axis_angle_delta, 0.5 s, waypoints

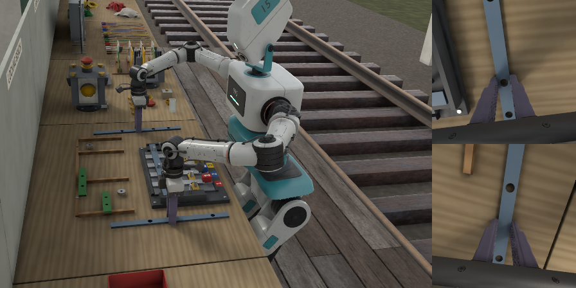R 455 -383 14, 0 1 -100, 2 -100 -1, 24. L 442 315 13, 0 0 -100, 2 100 0, 24. Base. Camera 729 1620 953, -27 -85 -44, -96 27 7

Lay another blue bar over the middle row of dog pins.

right position: 0.0 0.0 0.0; gripper: 0.0
left position: -0.3 -1.1 4.8; rotation: 0.06 -0.02 1.00 5.9; gripper: 0.0
base: 0.0 0.0 0.0
